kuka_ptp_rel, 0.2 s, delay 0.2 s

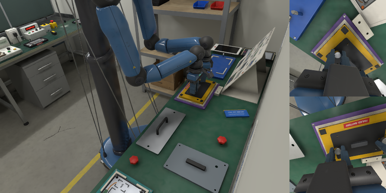R joints -36 5 97 0 -102 -122, 390 11 860, 0 0 -100, 38 93 0, 20. L joints -13 1 101 0 -102 27, 434 136 859, 0 0 -100, 25 -97 0, 20. Torso joints 750. Base. Camera 400 -912 1537, -24 75 -61, 97 24 -9

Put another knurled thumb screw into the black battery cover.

R: PTP_REL {A1 -0.15, A2 0.12, A3 -0.62, A4 0.00, A5 0.50, A6 0.15}
R: GRIP(9.9)
L: PTP_REL {A1 -0.07, A2 0.13, A3 -0.60, A4 0.00, A5 0.46, A6 0.07}
L: GRIP(10.0)
